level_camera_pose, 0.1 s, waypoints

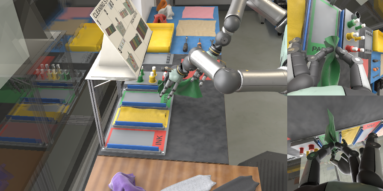R 215 922 1435, -53 84 -10, -15 -22 -96, 0, tips 0 -11 145, 23 89 140, 0 6 148, -23 78 145. L 54 960 1464, -51 72 47, 12 -48 87, 2, tips 0 9 144, 23 -89 139, 0 -11 146, -23 -89 139. Base. Camera 1097, -4 58 81, 100 7 0
R554730609447584490485478404000t500500500i500500500m500500500r500500500 L514740616449572547512452587002t500500500i500500500m500500500r500500500 B500500500

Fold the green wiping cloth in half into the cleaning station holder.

R554730609447584490485479404000t500510496m500485493r500501499 L514740616448572547512452587000t500499498m500503499r500501501 B598560500
